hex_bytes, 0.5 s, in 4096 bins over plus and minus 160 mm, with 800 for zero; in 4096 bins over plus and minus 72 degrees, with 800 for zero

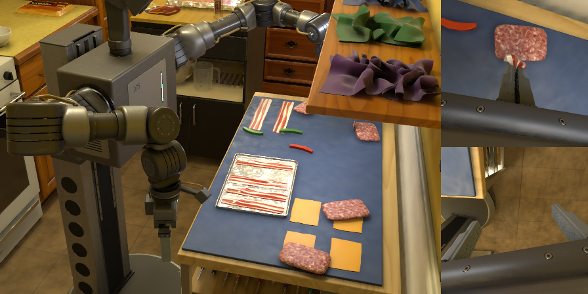R -110 804 948, 0 100 0, 3 0 -100, 110. L 454 815 1666, 42 89 -16, -24 -6 -97, 3. Base. Camera 916, 1 51 86, 100 -1 0

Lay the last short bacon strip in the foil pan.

80080080080080080000099082D4DD7BB90E7ECF14800800800
